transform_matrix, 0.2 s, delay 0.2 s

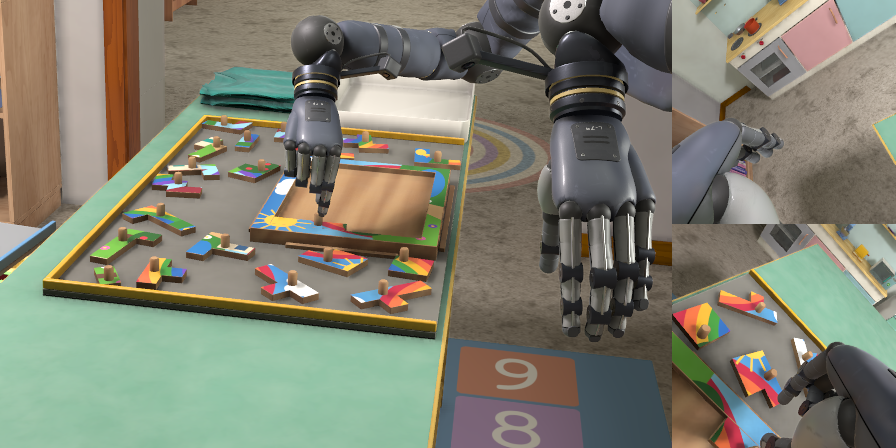R 436 -195 76, 3 3 -100, 13 99 4, 17, tips 15 25 125, 15 69 126, 6 44 73, -10 41 65, -22 39 59. L 359 430 231, 0 0 -100, -17 -99 0, 96, tips 15 12 123, 21 -106 124, 4 -106 125, -13 -107 122, -28 -104 102. Base. Camera 707 1186 595, -19 -91 -37, -98 19 5
right matrix: -0.991 0.130 0.030 0.436 0.131 0.991 0.035 -0.195 -0.026 0.039 -0.999 0.076; gripper: 0.017; thumb: 0.015 0.025 0.125; index: 0.015 0.069 0.126; middle: 0.006 0.044 0.073; ring: -0.010 0.041 0.065; little: -0.022 0.039 0.059
left matrix: 0.986 -0.166 -0.003 0.359 -0.166 -0.986 0.000 0.430 -0.002 0.001 -1.000 0.231; gripper: 0.096; thumb: 0.015 0.012 0.123; index: 0.021 -0.106 0.124; middle: 0.004 -0.106 0.125; ring: -0.013 -0.107 0.122; little: -0.028 -0.104 0.102
base: 0.000 0.000 0.000

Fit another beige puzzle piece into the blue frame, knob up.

right matrix: -0.948 0.320 0.004 0.440 0.320 0.948 0.000 -0.130 -0.004 0.002 -1.000 0.060; index: 0.014 0.070 0.126; ring: -0.010 0.040 0.066
left matrix: 0.986 -0.167 -0.002 0.359 -0.167 -0.986 -0.001 0.430 -0.002 0.001 -1.000 0.231
